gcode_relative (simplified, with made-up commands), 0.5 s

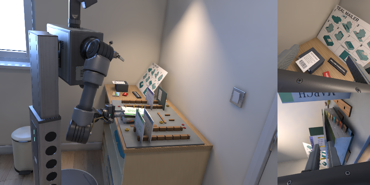R 314 -159 77, 99 -7 -11, -12 -14 -98, 18. L 584 342 320, 85 20 -49, 24 -97 2, 110. Base. Camera -417 -1123 652, 62 71 -33, 77 -62 12

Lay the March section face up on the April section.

T1 G91 G1 X-43.6 Y-44.6 Z38.2 A-14.8 B-5.4 C12.9 S17.7
